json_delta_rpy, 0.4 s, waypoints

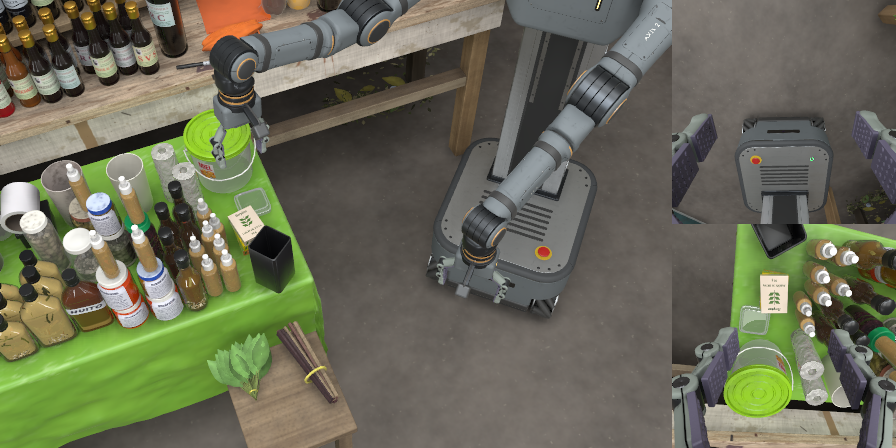R 631 -499 935, 9 -4 -100, 82 -57 9, 75. L 605 -11 684, 0 0 -100, 0 -100 0, 106. Camera 1440 84 2056, -52 -25 -81, -40 92 -3

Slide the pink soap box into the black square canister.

{"right": {"position": {"x": 0.3, "y": 0.3, "z": -103.4}, "rotation": {"roll": 0.0, "pitch": 0.1, "yaw": 0.0}}, "left": {"position": {"x": -0.5, "y": 0.8, "z": -103.9}, "rotation": {"roll": -0.2, "pitch": -0.4, "yaw": 0.0}}}
